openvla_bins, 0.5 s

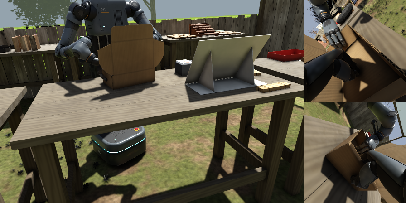R -261 -138 1253, 33 94 8, 84 -33 43, 18, tips 16 31 121, 25 65 123, 6 67 123, -14 68 121. L -107 -157 1347, 10 96 26, 87 -22 45, 0, tips 15 -42 123, 24 -49 123, 6 -50 124, -13 -52 120. Base. Camera 1249, -4 -92 -39

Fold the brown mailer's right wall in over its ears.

125 134 126 124 128 135 0 128 129 127 127 126 127 128 127 129 128 128 128 128 128 128 128 128 128 0 128 128 128 128 128 128 128 128 128 128 128 128 128 128 128
